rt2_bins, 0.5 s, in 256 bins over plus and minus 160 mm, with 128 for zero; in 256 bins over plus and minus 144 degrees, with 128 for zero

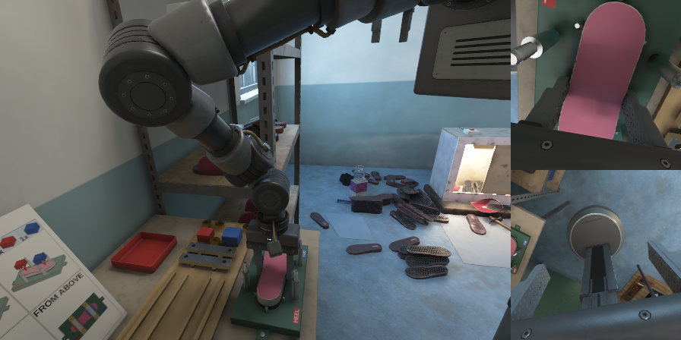R 377 -89 537, 0 0 -100, 0 -100 0, 110. L 249 397 45, 0 0 -100, 69 73 0, 59. Base. Camera -138 632 488, 82 -43 -38, -48 -87 -6

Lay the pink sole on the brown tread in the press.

0 128 128 128 128 128 128 0 128 128 125 128 128 128 78 128 128 128
